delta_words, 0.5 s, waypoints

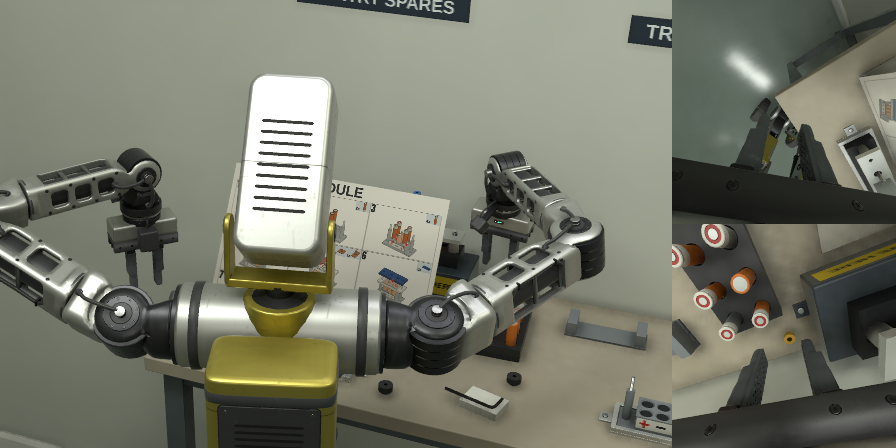R 339 974 1744, 4 99 15, -90 -3 44, 38. L -309 927 1565, 0 100 0, 91 0 43, 32. Base. Camera 1078, 1 46 89, 100 -3 0

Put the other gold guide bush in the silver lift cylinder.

R right 11 down 53 away 36 ccw 6 tipright 2 L right 0 B500500500
